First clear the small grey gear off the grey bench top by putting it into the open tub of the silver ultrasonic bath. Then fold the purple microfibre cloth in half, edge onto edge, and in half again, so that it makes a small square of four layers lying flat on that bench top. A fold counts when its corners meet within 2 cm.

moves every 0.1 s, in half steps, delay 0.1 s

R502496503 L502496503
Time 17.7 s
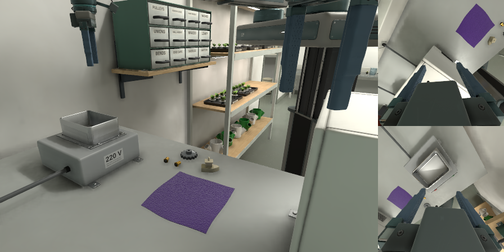C521 R423518433500600500479500598080e444455446 L535518319500600500479500598080e548455341

R513496511500496500500 L497496518500496500500
R529496522500492500500 L488496542500492500500
R548496534500486500500 L478496569500486500500
R562496542500482500500 L468496588498480501500
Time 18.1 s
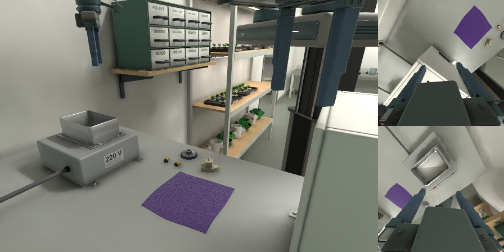C521 R427518436500600500475500597080e447455448 L533518325500600501475499597080e547455345

R570496547500478500500 L464496597498478501500
R571496549500478500500 L465496599500478500500
R569496550500478500500 L465496599500478500500
R571496549500478500500 L465496599500480500500
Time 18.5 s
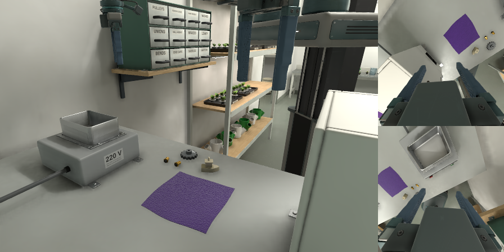C521 R441518445500600500459500591080e461455457 L525518346500600500459500591080e542455363

R571496549500478500500 L465496599501480502500
R570496547500480500500 L467496598501478502500
R570496547499480498500 L467496598501478502500
R571498549499478498500 L465496599500478500500
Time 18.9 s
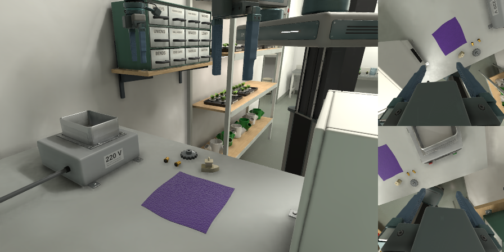C521 R456518456499600500445500584080e476455467 L518518367500600500445500584080e537455382

R572498548500478500500 L464498597500478500500
R571498546500478500500 L464498597501478502500
R571498546500478500500 L466498596501478502500
R570498547500480500500 L467498598501478502500
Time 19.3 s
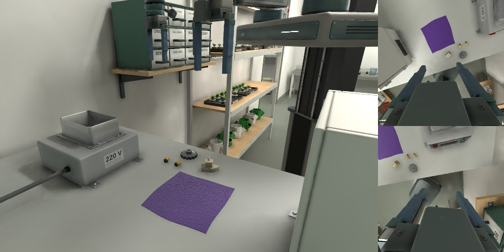C521 R471518466500600500432500573080e491455477 L510518388500600499432501573080e532455400

R570498547500480500500 L465498599503478501500
R570498547500478500500 L464498597503478501500
R569498546502478499500 L466498592500480500500
R565498543502480499500 L470498587500482500500
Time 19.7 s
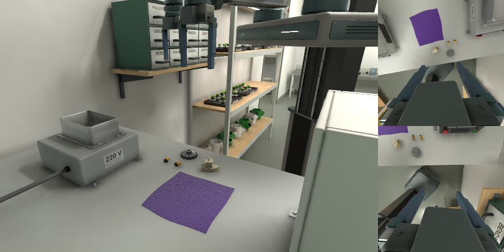C521 R487518476500600500421500561080e506455487 L502518410500600500421500561080e527455417

R554498536500484500500 L475498575501484502500
R542498529500488500500 L479498559501486502500
R527498519500492500500 L487498538
L496498516503496501500
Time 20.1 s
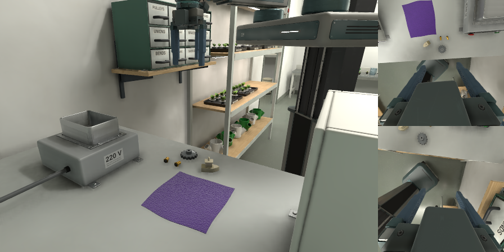C521 R497518483500600500414500552080e518455494 L497518424500600499414501552080e522455429

R503498501
L502498499500500500500
hold
hold
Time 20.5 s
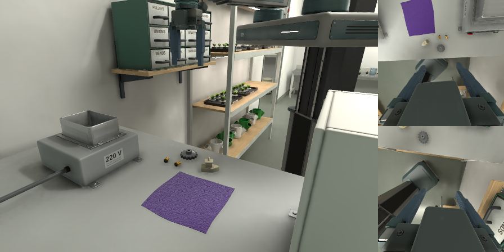C521 R498518483500600500414500551080e520455495 L496518425500600500414500551080e521455431

hold
hold
R503498501 L503498501
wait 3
R503504501 L503504501
R503512501e500514500 L503512501e502514499
R503522501e498524501 L503522501e502524499
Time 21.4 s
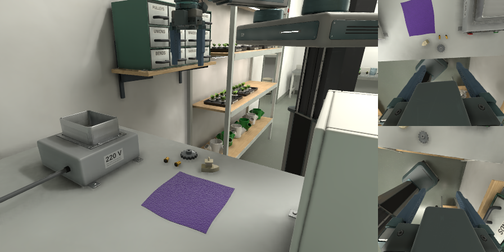C521 R498518483500600500414500551080e520455495 L497518425500600500414500551080e521455431

R501530502e498532501 L501530502e500532500
R501540502e498538501 L501540502e500538500
R501548502e497544499 L501546502e500544500
R503554501e499544498 L502554499e502544499
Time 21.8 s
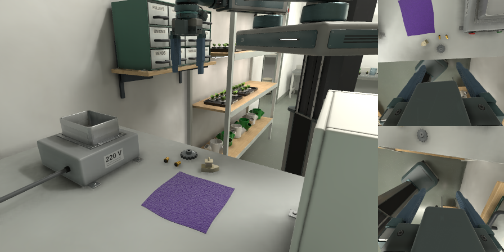C521 R498525483500600500414500551080e520462495 L497525425500600500414500551080e521462431

R503556501e499544498 L502556499e502544499
R502554499e499544498 L503554501e500544500
R500556500e497544499 L501556502e500544500
R501554502e498544501 L501554502e500544500
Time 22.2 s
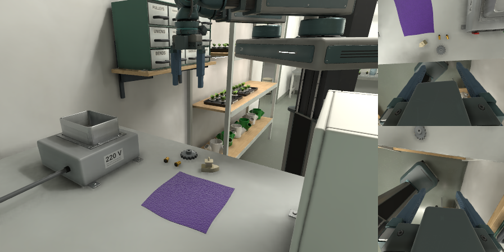C521 R498535483500600500414500551080e520472495 L497535425500600500414500551080e522472431

R503554501e500544500 L501554502e500544500
R503554501e500544500 L503554501e502544499
R501554502e498544501 L503554501e502544499
R501554502e498544501 L503554501e500544500
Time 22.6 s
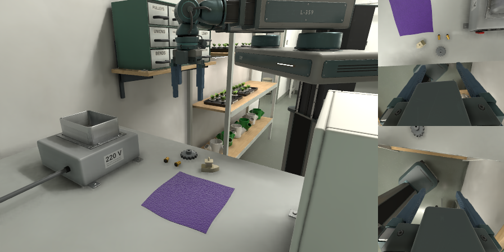C521 R498545483500600500414500551080e520482495 L497545425500600500414500551080e521482431

R503556501e499544498 L500556500e500544500
R502556499e499544498 L500556500e500544500
R500554500e497544499 L503554501e500544500
R501554502e498544501 L503554501e502544499
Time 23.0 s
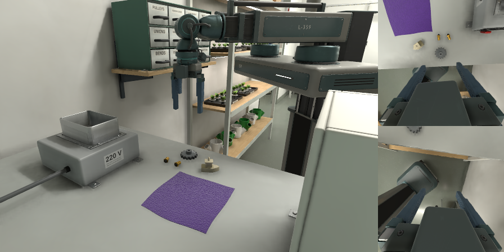C521 R498555483500600500414500551080e520492495 L496555425500600500414500551080e521492431

R503554501e500544500 L501554502e500544500
R503554501e500544500 L501554502e500544500
R503556501e500544500 L503556501e500544500
R501556502e498544501 L502556499e502544499
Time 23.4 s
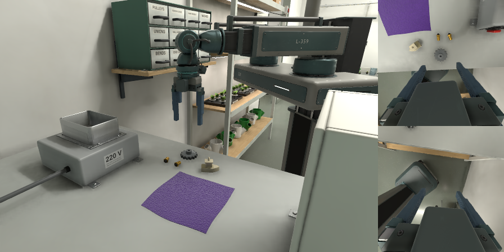C521 R498565483500600500414500551080e520502495 L497565425500600500414500551080e521502431

R500556500e497544499 L500556500e500544500
R500554500e497544499 L501554502e500544500
R503550501e500544500 L501550502e500544500
R503540501e500542500 L503540501e500542500
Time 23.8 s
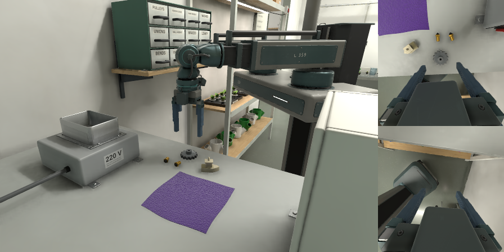C521 R498575483500600500414500551080e520512495 L497575425500600500414500551080e521512431

R503528501e499530498 L503528501e502530499
R500512500e497514499 L502512499e500514500
L500500500
hold
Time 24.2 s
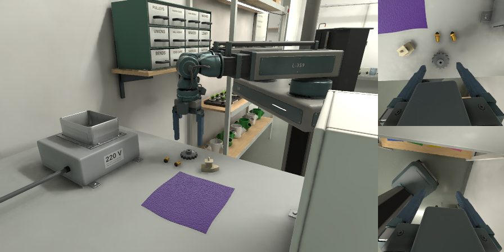C521 R498582483500600500414500551080e520519495 L497582425500600500414500551080e522519431

hold
R503498501
hold
R503502501 L503502501
R501512502e498516501 L503512501e502516499
R501528502e497530499 L501528502e500530500
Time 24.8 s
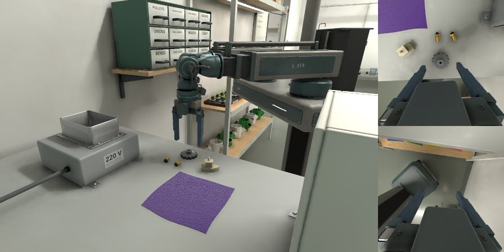C521 R498582483500600500414500551080e520519495 L497582425500600500414500551080e521519431

R500542500e497540499 L500542500e500540500
R500548500e499544498 L500548500e500544500
R502544499e499544498 L503544501e502544499
R503532501e500534500 L503532501e502534499
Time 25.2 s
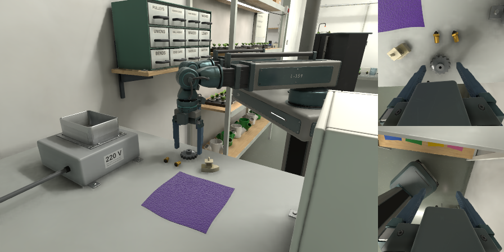C521 R498591483500600500414500551080e520527495 L497591425500600500414500551080e521527431

R501514502e498516501 L501514502e500516500
R501500502
hold
hold
hold
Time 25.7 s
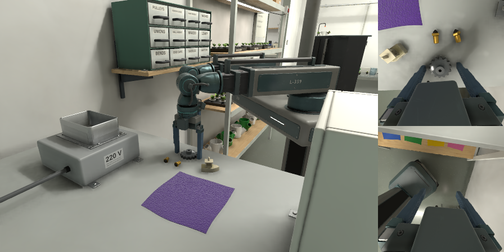C521 R498594483500600500414500551080e520532495 L497595425500600500414500551080e521532431

L502498499500500500494
hold
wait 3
L501498502500500500494
hold
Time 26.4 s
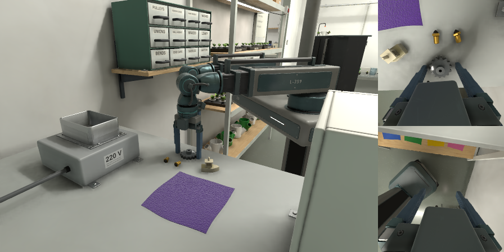C521 R498594483500600500414500551080e520532495 L497595425500600500414500551074e521532431

L501498502500500500494
hold
L502498499500500500494
hold
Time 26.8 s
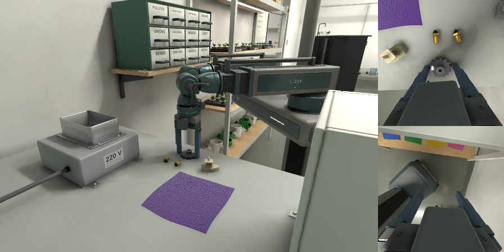C521 R498594483500600500414500551080e520532495 L497595425500600500414500551062e521532431

L501498502500500500494
L501498502
hold
hold
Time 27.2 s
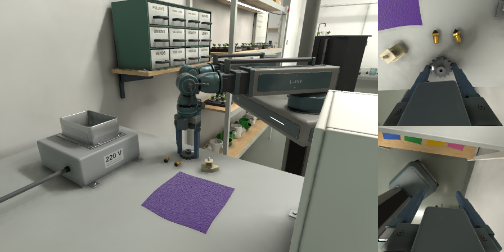C521 R498594483500600500414500551080e520532495 L497595425501600500414500551056e521532431

hold
R502494499 L503494501
R502486499e499488498 L503486501e503488501
R501474502e498476501 L500474500e503476501
R501462502e498464501 L500462500e502464499
R501452502e498458501 L501452502e503458501
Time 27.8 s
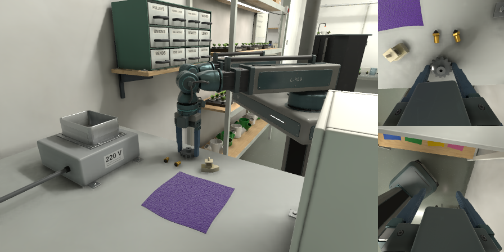C521 R498592483500600500414500551080e520529495 L497592425501600500414500551056e521529431

R503442501e499456498 L503442501e503456501
R503440501e499456498 L503440501e503456501
R502440499e497456499 L502440499e503456501
R500442500e497456499 L500440500e503456501
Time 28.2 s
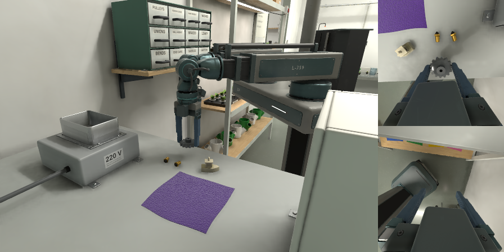C521 R498582483500600500414500551080e520519495 L497582425501600500414501551056e521519431

R501440502e497456499 L501440502e503456501
R501440502e498456501 L501440502e503456501
R503440501e497456499 L503440501e503456501
R502440499e499456498 L503440501e503456501
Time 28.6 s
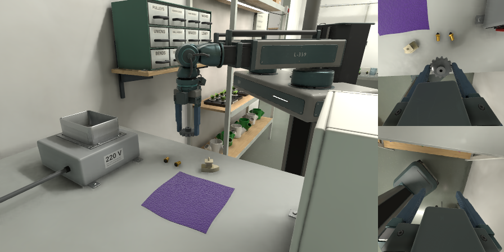C521 R498572483500600500414500551080e520509495 L497572425501600500414501551056e521509431

R500440500e497456499 L501440502e503456501
R501440502e497456499 L500440500e503456501
R501440502e500456500 L500440500e502456499
R503442501e500456500 L503442501e503456501
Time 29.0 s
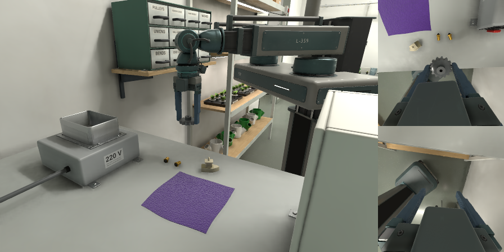C521 R498562483500600500414500551080e520499495 L497562425501600500414501551056e521499431

R503450501e499456498 L503450501e503456501
R503462501e499466498 L503462501e503466501
hold
R500496500 L500496500501500502494
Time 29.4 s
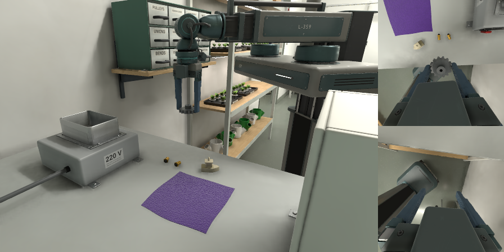C521 R498553483500600500414500551080e520490495 L497553425501600500414501551055e521490431

hold
hold
hold
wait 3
L477498500
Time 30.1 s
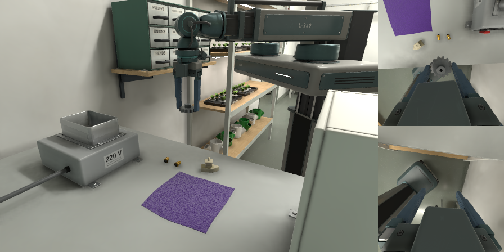C521 R498553483500600500414500551080e520490495 L497553425500600500414500551055e522490430

L447498496
L420498494
L407498492
L400498492
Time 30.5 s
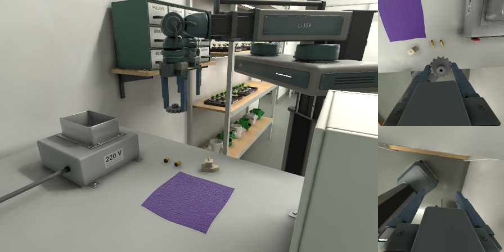C521 R498553483500600500414500551080e520490495 L483553424500600500414500551055e511490429

L400498492498500501500
L400498492
L400498492
L400498492
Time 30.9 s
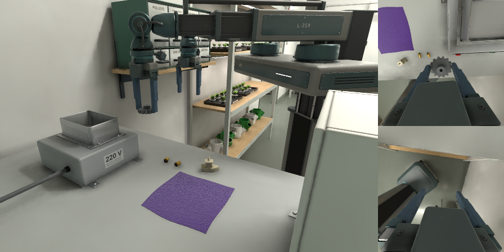C521 R498553483500600500414500551080e520490495 L461553422500600500414500551055e489490427

L403496492
L403496492
L402496491
L407496492
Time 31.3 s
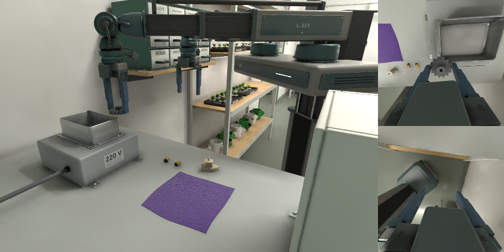C521 R498553483500600500414500551080e520490495 L439553421500600500414500551055e467490425

L415496494
L431496494
L449496495
L473496497
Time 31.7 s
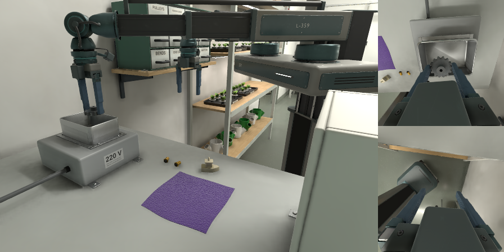C521 R498553483500600500414500551080e520490495 L421553419500600500414500551055e448490423

hold
L503496501
hold
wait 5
R503502501 L501500502
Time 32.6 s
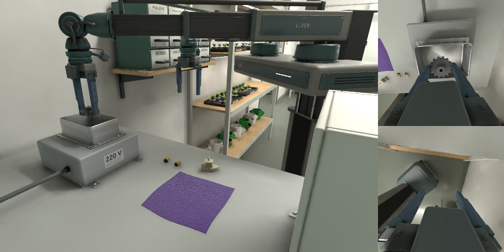C521 R498553483500600500414500551080e520490495 L419553419500600500414500551055e444490423

R503514501e497516499 L501512502e497516499
R503532501e497532499 L503530501e499532498
R501546502e497542499 L503544501e499542498
R500554500e497546499 L503552501e499546498
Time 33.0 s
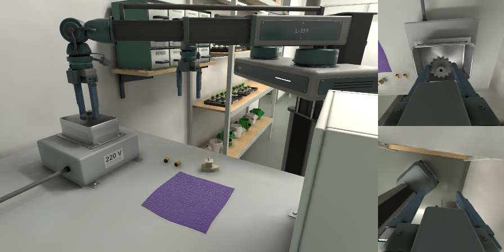C521 R498558483500600500414500551080e520493495 L419558419500600500414500551055e444493423

R502554499e497544499 L501554502e497544499
R503554501e499544498 L500552500e497544499
R503546501e498544501 L502544499e499544498
R501530502e497532499 L503530501e499532498
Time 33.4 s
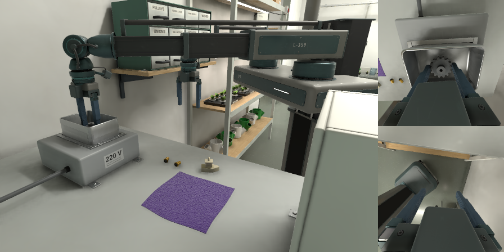C521 R498568483500600500414500551080e520504495 L419568419500600500414500551055e444504423

hold
hold
hold
hold
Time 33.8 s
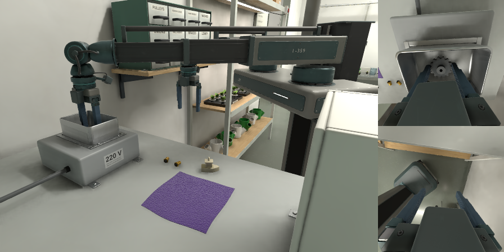C521 R498571483500600500414500551080e520508495 L419571419500600500414500551055e445508423

L503496501500500500511
hold
hold
hold
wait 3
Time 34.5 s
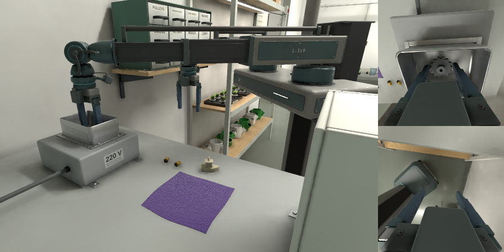C521 R498571483500600500414500551080e520508495 L419571419500600500414500551066e445508423

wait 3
R503492501 L500492500
R503480501e499482498 L500480500e497482499
R503464501e497468499 L503462501e499468498
R502450499e497458499 L503448501e500458500
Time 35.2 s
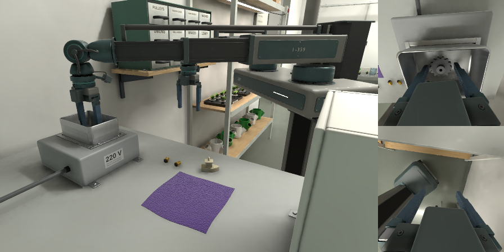C521 R498569483500600500414500551080e520506496 L419569419500600500414500551066e444506423

R502442499e497454499 L503442501e500454500
R501442502e497456499 L501442502e497456499
R501446502e498456501 L501446502e499456498
R503458501e497460499 L503456501e499460498
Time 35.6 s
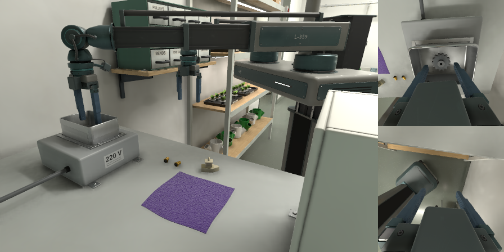C521 R498559483500600500414500551080e520496495 L419559419500600500414500551066e444496423

hold
hold
R500500500
hold
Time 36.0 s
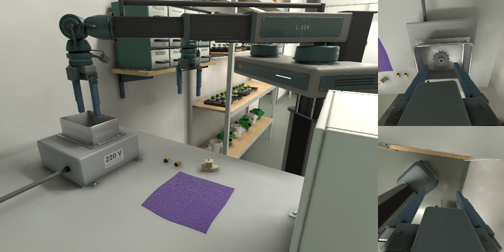C521 R498554483500600500414500551080e520491495 L419554419500600500414500551066e445491423

hold
R501496481499492498480 L520496491499508498494
R496496458497482495500 L538496478498518497500
R491496438496474493500 L557496467498526492500
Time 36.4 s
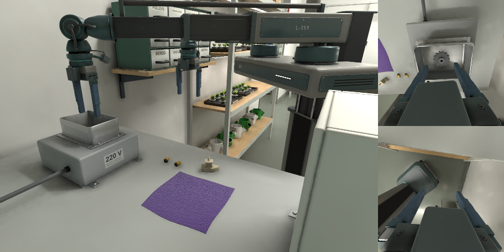C521 R498554482500600500413500549080e519491494 L420554418501600499415501553066e446491422

R491496426494468494500 L567496460497532490500
R491496422494464494500 L571496458497534490500
R491496422493464492500 L572494457498534492500
R490496420491466493500 L573494459498534489500
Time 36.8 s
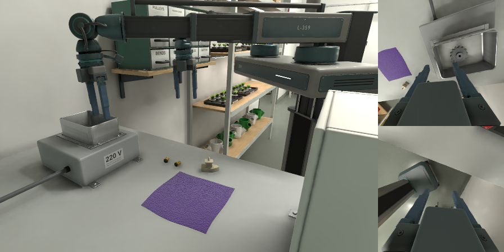C521 R495554467506600497404506528060e513491482 L434554410506600497430507571060e455491417

R490496420490466494500 L572494460498534489500
R490494420490466494500 L571494458498534489500
R489494423491466493500 L572494460498534489500
R489494423490466494500 L571494458500534488500
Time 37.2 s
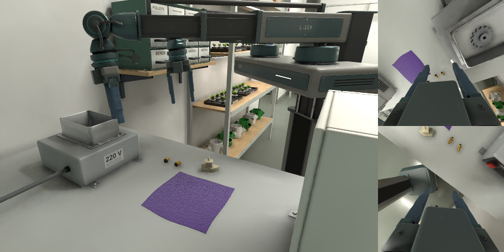C521 R493554449512599493401512501060e505491469 L449554401512599493451512586060e466491411

R489494423488466495500 L571492458500534488500
R490494420488466495500 L571492458500532488500
R489494423489466497500 L572492460502532487500
R489492423488466495500 L572492460502534487500
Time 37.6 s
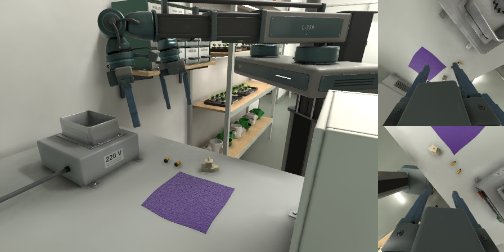C521 R490553429519598489405515471060e496491451 L466553390519598489478515597060e480491404

R489492423488468495500 L572492460502534487500
R489492423486468496500 L572492460502532487500
R491492422486466496500 L571490458504532486500
R489490423485466497500 L571490458504532486500
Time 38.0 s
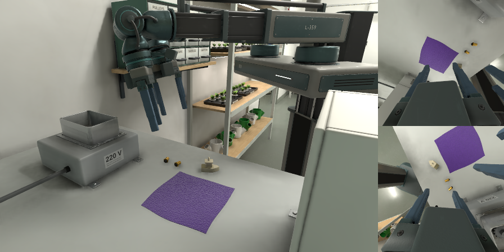C521 R487552414524596486415514450060e490491440 L479552382524596486501514599060e488491400

R489490423485468497500 L572490460504532486500
R489490423486468499500 L572490460504532486500
R489490423486468499500 L570490461505532485500
R490490427485470497500 L567490463506530487500
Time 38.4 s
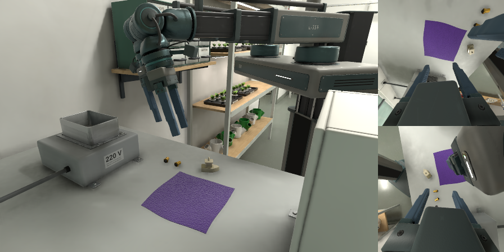C521 R485551396529594483430509429060e483491425 L495551372529594483527509596060e499491394

R492488435485474497500 L561490466505528488500
R495490447488478500500 L551490472503522489500
R496492461491484501500 L537490480504516491500
R497494479494490501500 L522492490501510495500
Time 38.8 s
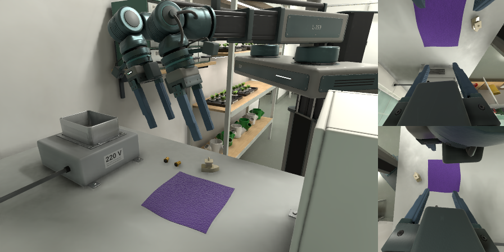C521 R483549382534592481446502416060e478491413 L508549364534592480546502589060e508491390

hold
hold
hold
hold
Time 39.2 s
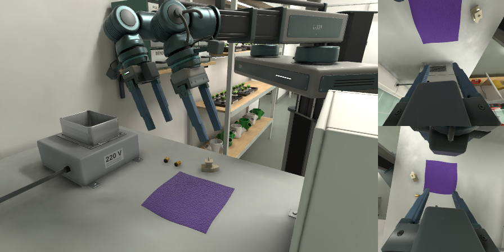C521 R482549379535591480450500413060e477491410 L510549363535591479550500587060e510491389

hold
R502496503
L500496504
hold
R500496504
hold
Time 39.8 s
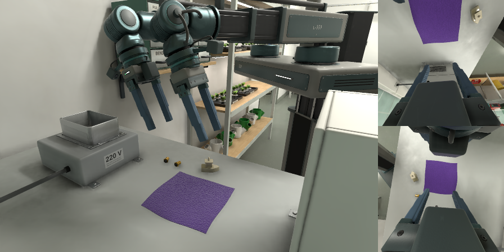C521 R482549379535591480450500413060e477491410 L510549363535591479550500587060e510491389

hold
R503498501 L501500502
R503508501e497512499 L501508502e501512497
R502520503e497524499 L502522503e500524500
R502534503e498536501 L502534503e502536499
